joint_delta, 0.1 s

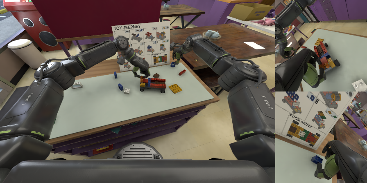R joints 85 29 -83 43 75 -55 15, 721 -287 53, -1 -1 -100, 100 3 -1, 22, tips 17 21 107, 17 73 107, 6 43 74, -10 40 66, -21 39 59. L joints 84 18 -80 71 110 -69 -48, 517 -27 77, -2 -3 -100, 10 99 -3, 4, tips 18 -33 106, 18 -59 108, 7 -45 63, -10 -42 56, -22 -41 51. Torso joints 275. Base. Head 0 52. Camera 99 -1 476, 61 0 -79, 0 -100 0

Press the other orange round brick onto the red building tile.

R500500500500500500500501t500500500i500500499m500500500r500500499l500500500 L494499499499496505497496t500495497i501507497m500500500r500500500l500500500
